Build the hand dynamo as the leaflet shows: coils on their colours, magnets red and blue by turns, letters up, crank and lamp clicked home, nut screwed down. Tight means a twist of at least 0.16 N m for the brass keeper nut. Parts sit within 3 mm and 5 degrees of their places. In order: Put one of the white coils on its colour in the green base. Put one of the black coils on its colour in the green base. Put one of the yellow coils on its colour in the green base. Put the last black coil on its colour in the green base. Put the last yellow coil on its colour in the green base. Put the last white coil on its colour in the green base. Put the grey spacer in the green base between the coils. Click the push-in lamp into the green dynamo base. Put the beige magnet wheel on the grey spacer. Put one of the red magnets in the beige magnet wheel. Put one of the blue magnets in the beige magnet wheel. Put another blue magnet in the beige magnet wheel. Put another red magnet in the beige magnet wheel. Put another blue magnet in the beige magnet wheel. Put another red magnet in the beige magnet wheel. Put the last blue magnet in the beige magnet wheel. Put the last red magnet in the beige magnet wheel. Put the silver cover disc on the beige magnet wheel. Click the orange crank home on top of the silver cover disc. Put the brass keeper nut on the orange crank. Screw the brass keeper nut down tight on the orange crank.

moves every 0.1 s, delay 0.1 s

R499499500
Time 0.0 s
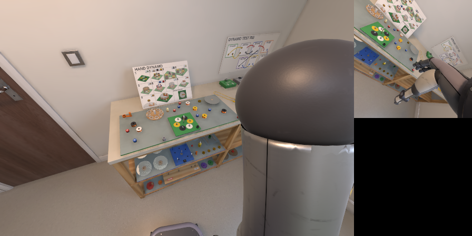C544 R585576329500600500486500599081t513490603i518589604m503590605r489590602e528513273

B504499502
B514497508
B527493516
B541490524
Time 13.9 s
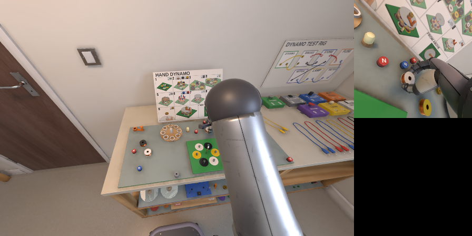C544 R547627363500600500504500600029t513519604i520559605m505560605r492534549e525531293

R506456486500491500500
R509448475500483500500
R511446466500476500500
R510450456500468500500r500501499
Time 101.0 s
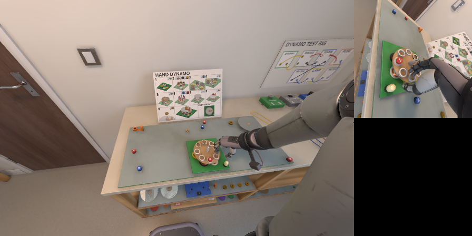C544 R554616320499600500422500563028t513519604i520560605m506559605r492534555e553512270

R533512544500539499500e510513520
R525516544500535499500e509515523
R515518536501526499500e509516521
R508517525501517499500
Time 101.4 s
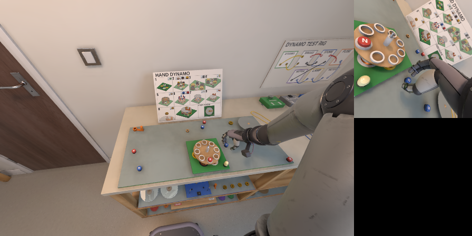C544 R565620333500600499454500589028t513519604i520560605m506559605r492534555e557515276

R503511513
R500505505500504500500
R499501502
hold
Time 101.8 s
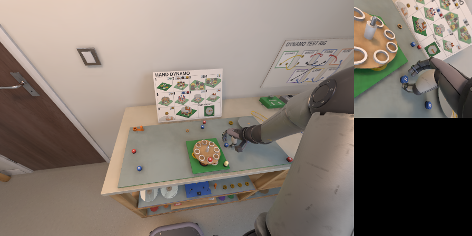C544 R566624338500600500464500593028t513519604i520560605m506559605r492534555e558519280

hold
R499500499
R499504500
R499509500t500502500i500497500m500498500
R499511500t500504499i500499500
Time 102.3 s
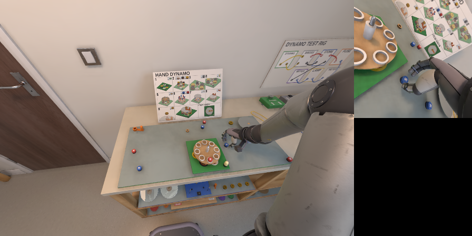C544 R566624338500600500465500594028t513519604i520560605m506559605r492534555e559519280

R499510500t500502500i500498500
Rt500503500m499499500
Rt500506499i500498500m499497499r500500498
Rt500501500i500500501m500499500r499500500
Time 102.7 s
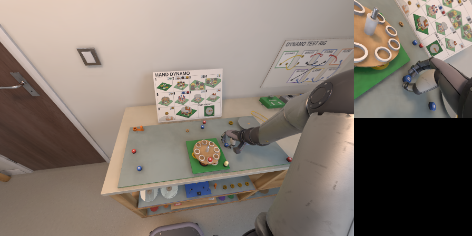C544 R566627338500600500465500594023t513522604i520558605m506557605r492534555e561521282

Rt500502500i500497500m500496500r500500501
Rt500502501i500495500m500496501r500500501
Ri500494500m500495500
Rt500501500i500495500m500499500
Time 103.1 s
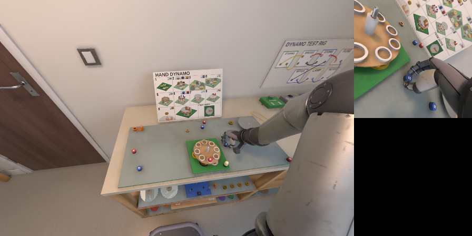C544 R566627338500600500465500594017t513525604i520555605m505554605r492534555e561521282

Rt500502499i500499499m500498499
Rt500507498i500498499m500497499r500500499
R499498499r500500497
R499492499m500497499
